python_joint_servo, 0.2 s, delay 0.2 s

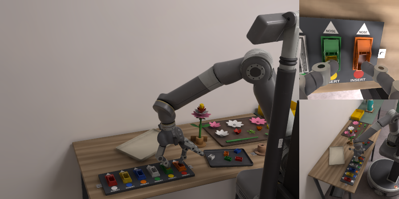R joints -82 20 -25 109 -17 70 118, 310 389 54, 3 -16 -99, 16 -97 16, 39, tips 0 -31 174, 30 124 157, 0 32 178, -30 125 157. Torso joints 578. Camera -927 744 845, 91 -18 -36, -20 -98 0
arm.servo_j([-1.429, 0.356, -0.435, 1.903, -0.293, 1.217, 2.059])
arm.gripper.move(0.039)
arm.move_thumb(0.000, -0.031, 0.174)
arm.move_index(0.030, 0.124, 0.157)
arm.move_middle(0.000, 0.032, 0.178)
arm.move_ring(-0.030, 0.125, 0.157)
torso.move(0.578)

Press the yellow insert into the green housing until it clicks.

arm.servo_j([-1.425, 0.384, -0.430, 1.908, -0.285, 1.198, 2.065])
arm.gripper.move(0.045)
arm.move_thumb(0.000, -0.037, 0.177)
torso.move(0.577)
